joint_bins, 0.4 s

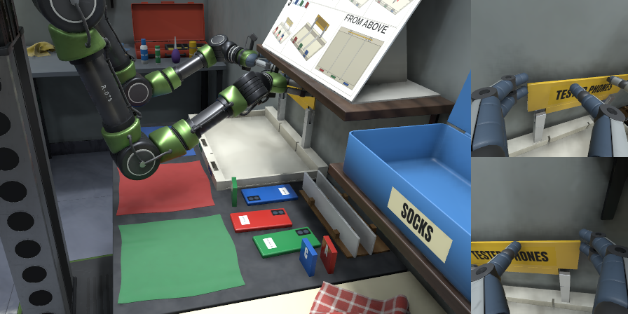R joints -13 10 107 51 -45 51, 711 -33 247, 99 10 -12, 10 -99 -2, 91, tips 0 -55 145, 12 53 147, -12 54 147. L joints 12 16 98 80 -79 33, 716 170 247, 91 -39 -14, -39 -92 4, 65, tips 0 41 146, 12 -41 146, -12 -41 147. Torso joints 536. Base. Camera 137 -1103 625, 28 84 -47, 95 -30 3

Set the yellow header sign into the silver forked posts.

128 128 127 129 129 128 154 128 128 128 128 128 128 128 128 128 128 128 127 128 128 127 99 128 128 128 128 128 128 128 128 128 128 128 128 128
